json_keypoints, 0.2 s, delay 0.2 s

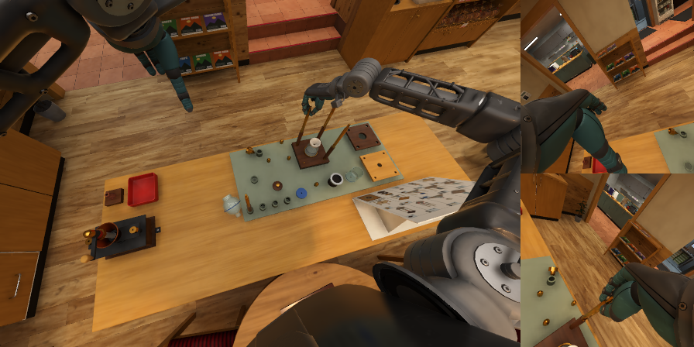R 524 -442 271, -1 0 -100, 98 19 -1, 2, tips 15 38 124, 24 56 125, 5 55 125, -10 43 56. L 531 -39 564, 0 0 -100, -100 0 0, 96, tips 15 12 123, 21 -106 124, 4 -106 125, -13 -107 122. Head -31 67. Camera 210 -30 798, 33 -20 -92, -52 -86 0
{"right": {"points": [525.3, -442.4, 391.4, 513.0, -444.4, 271.5, 535.0, -440.1, 271.3], "thumb": [14.6, 38.1, 124.1], "index": [24.3, 56.4, 125.4], "middle": [5.3, 54.6, 125.0], "ring": [-9.8, 42.6, 55.9]}, "left": {"points": [531.2, -38.5, 683.6, 473.1, -38.6, 563.6, 589.1, -38.5, 563.5], "thumb": [15.1, 12.0, 123.1], "index": [21.1, -105.7, 124.2], "middle": [4.0, -106.2, 125.3], "ring": [-12.5, -106.9, 121.6]}, "head": [-0.541, 1.171]}

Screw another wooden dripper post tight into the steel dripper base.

{"right": {"points": [524.4, -442.1, 392.2, 514.7, -437.0, 272.3, 532.5, -446.1, 272.2], "thumb": [16.6, 52.2, 119.1], "index": [21.9, 46.9, 121.7], "middle": [5.3, 48.6, 122.2], "ring": [-9.8, 42.2, 55.9]}, "left": {"points": [531.2, -38.8, 683.7, 473.2, -38.8, 563.7, 589.2, -38.7, 563.7]}}
